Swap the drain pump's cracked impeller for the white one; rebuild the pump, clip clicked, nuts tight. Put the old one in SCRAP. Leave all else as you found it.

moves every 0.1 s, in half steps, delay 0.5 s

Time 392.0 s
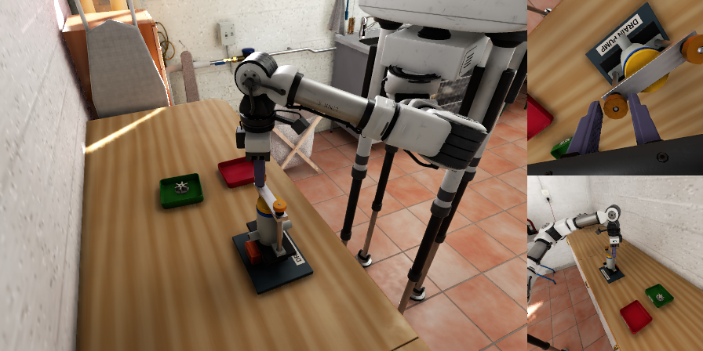C537 R497608391500600499497499400027e581576374

R500498500500420500500
R500498500500396500500
R500498500500382500500
R500498500500380500500
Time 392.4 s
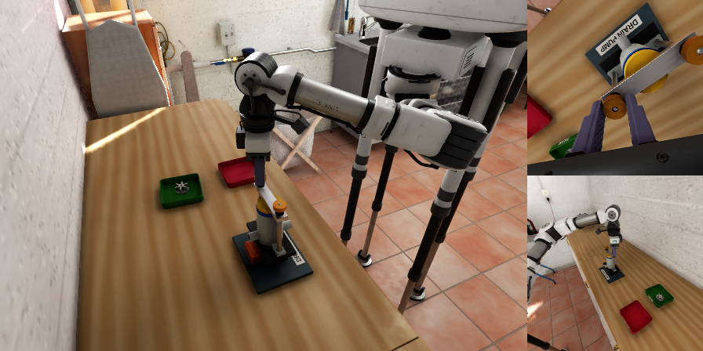C537 R497608391500600499499499400026e581576374

R500496500500380500500e512458514
R500496500500380500500
R500496500500380500500
R500496500500380500500e502488505
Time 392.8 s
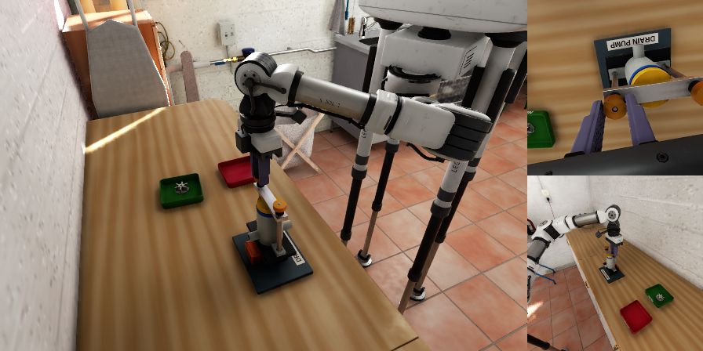C537 R497608391500600499555499416026e583572375

R500496500500380500500e500500500
R500494500500380500500e497510497
R500494500500378500500
R499494502500382500500e498502499
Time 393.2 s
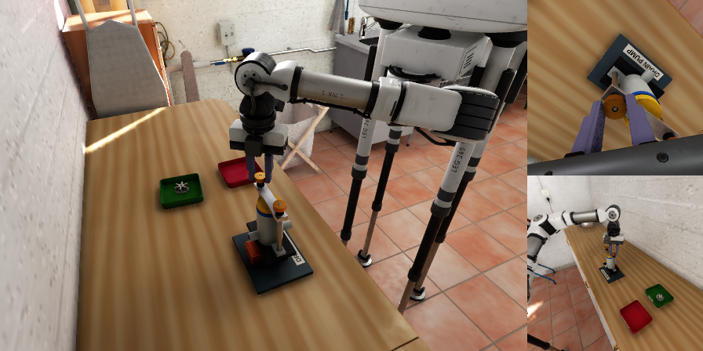C537 R497608391500600499599500484026e584565378

R500494500500402500500
R500494500500428500500e497498501
R500494500500460500500
hold
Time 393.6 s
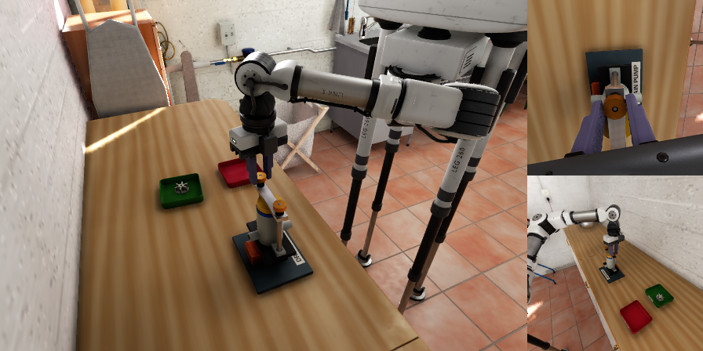C537 R497608391500600499578500563026e585564378

hold
hold
R500494500500476500500
R500494500500450500500e499506497
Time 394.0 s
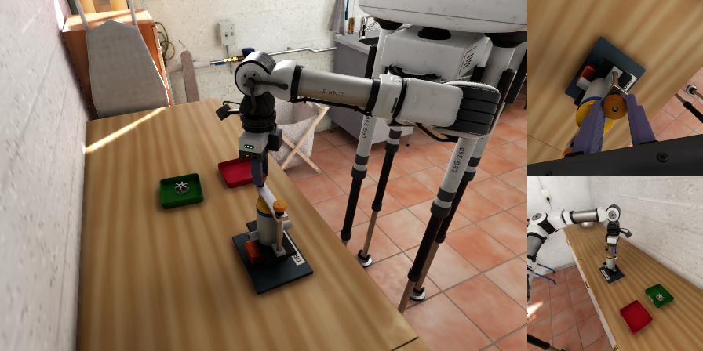C537 R497608392500600500527500596026e585563378

R500494500500418500500e498502499
R500494500500396500500e498504499
R499494502500382500500e499496502
R499494502500380500500e498502499
